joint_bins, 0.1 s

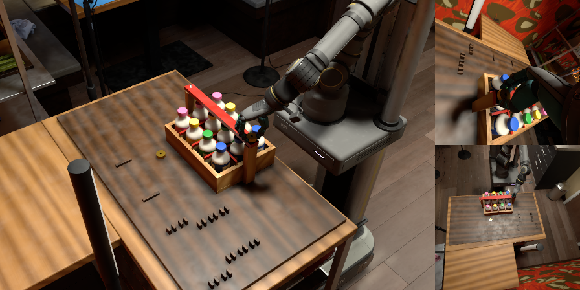R joints 46 -22 63 127 -17 44 70, 405 67 181, 1 0 -100, 76 -65 0, 17, tips 7 24 103, 21 52 105, 6 56 105. Torso joints 524. Base. Camera 994 734 977, -43 -59 -68, -81 58 0

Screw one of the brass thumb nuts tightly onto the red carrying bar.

132 129 132 126 128 132 133 8 128 128 128 128 128 128 128 128 128 128 128 128 128
